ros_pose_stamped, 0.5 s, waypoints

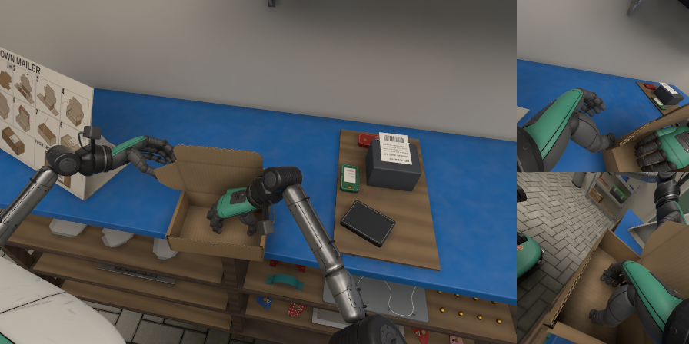R 534 -69 817, 1 1 -100, -4 100 1, 61, tips 15 8 124, 21 83 125, 4 84 125, -13 84 121, -28 87 109. L 616 103 925, 4 -82 -57, -100 -5 1, 50, tips 15 -15 124, 21 -80 125, 4 -80 125, -13 -80 121, -28 -82 109. Base. Camera 117 -210 1513, 65 13 -74, 19 -98 0
right_pose: {position: {x: 0.5339, y: -0.0688, z: 0.8168}, orientation: {x: -0.022, y: 1.000, z: 0.005, w: 0.007}}
right_gripper: {position: 0.0608}
right_thumb: {thumb_x: 0.0145, thumb_y: 0.0078, thumb_z: 0.1237}
right_index: {index_x: 0.0207, index_y: 0.0831, index_z: 0.1252}
right_middle: {middle_x: 0.0040, middle_y: 0.0840, middle_z: 0.1249}
right_ring: {ring_x: -0.0129, ring_y: 0.0844, ring_z: 0.1213}
right_little: {little_x: -0.0276, little_y: 0.0870, little_z: 0.1091}
left_pose: {position: {x: 0.6157, y: 0.1034, z: 0.9246}, orientation: {x: 0.642, y: -0.610, z: 0.334, w: 0.323}}
left_gripper: {position: 0.0496}
left_thumb: {thumb_x: 0.0148, thumb_y: -0.0154, thumb_z: 0.1239}
left_index: {index_x: 0.0210, index_y: -0.0799, index_z: 0.1249}
left_middle: {middle_x: 0.0041, middle_y: -0.0800, middle_z: 0.1249}
left_ring: {ring_x: -0.0126, ring_y: -0.0804, ring_z: 0.1213}
left_little: {little_x: -0.0279, little_y: -0.0823, little_z: 0.1093}
base: {forward: 0.0000, left: 0.0000, turn_left: 0.000}

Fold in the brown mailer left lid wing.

right_pose: {position: {x: 0.5333, y: -0.0702, z: 0.8027}, orientation: {x: -0.022, y: 1.000, z: 0.003, w: 0.003}}
right_gripper: {position: 0.0589}
right_thumb: {thumb_x: 0.0147, thumb_y: 0.0101, thumb_z: 0.1240}
right_index: {index_x: 0.0207, index_y: 0.0840, index_z: 0.1256}
right_middle: {middle_x: 0.0039, middle_y: 0.0833, middle_z: 0.1252}
right_ring: {ring_x: -0.0129, ring_y: 0.0846, ring_z: 0.1213}
right_little: {little_x: -0.0273, little_y: 0.0862, little_z: 0.1092}
left_pose: {position: {x: 0.5860, y: 0.0668, z: 0.9231}, orientation: {x: 0.641, y: -0.610, z: 0.333, w: 0.325}}
left_gripper: {position: 0.0444}
left_thumb: {thumb_x: 0.0156, thumb_y: -0.0186, thumb_z: 0.1251}
left_index: {index_x: 0.0210, index_y: -0.0769, index_z: 0.1257}
left_middle: {middle_x: 0.0041, middle_y: -0.0771, middle_z: 0.1257}
left_ring: {ring_x: -0.0126, ring_y: -0.0782, ring_z: 0.1218}
left_little: {little_x: -0.0272, little_y: -0.0801, little_z: 0.1093}
base: {forward: -0.0001, left: 0.0001, turn_left: 0.000}
